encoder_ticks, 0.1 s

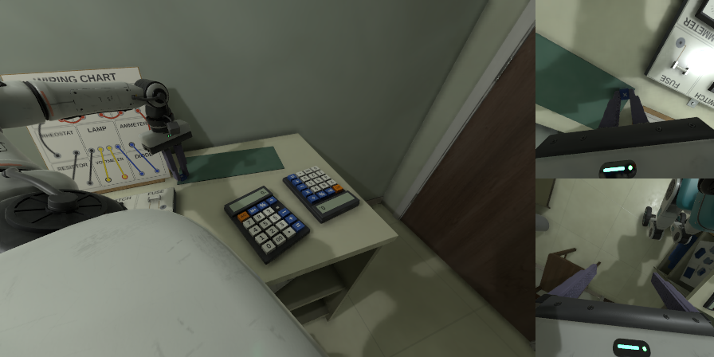R joints 12 128 16 99 -46 108 -162, 300 -410 325, 0 0 -100, 0 100 0, 128. L joints 60 112 -72 95 -80 80 -95, 244 638 27, 0 0 -100, -98 -19 0, 20. Torso joints 257. Base. Head 49 40. Camera 126 64 436, 51 57 -64, 75 -66 0
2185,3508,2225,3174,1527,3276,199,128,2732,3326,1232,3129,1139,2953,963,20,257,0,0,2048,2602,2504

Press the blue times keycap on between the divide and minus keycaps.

2185,3508,2225,3173,1526,3276,199,128,2734,3329,1262,3138,1141,2983,957,0,257,0,0,2048,2601,2504
